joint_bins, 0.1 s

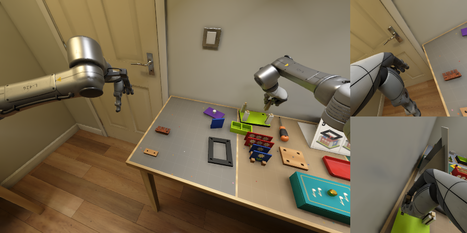R joints 79 48 -78 40 -127 82 -58, 823 -481 103, 36 -8 -93, -21 -98 0, 7, tips 16 34 134, 17 64 136, 7 49 68, -11 46 60. L joints 63 70 -47 131 60 -88 72, 603 241 239, 0 0 -100, -100 0 0, 104, tips 9 10 133, 25 -112 135, 7 -113 135, -11 -113 131. Torso joints 657. Camera 141 5 564, 75 5 -66, 7 -100 0

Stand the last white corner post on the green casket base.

126 126 128 126 128 126 129 0 128 128 128 128 128 128 128 128 128 128 128 128 128 128 128 128 128 128 128 255 128 128 128 128 128 128 128 128 128 128 128 128 128
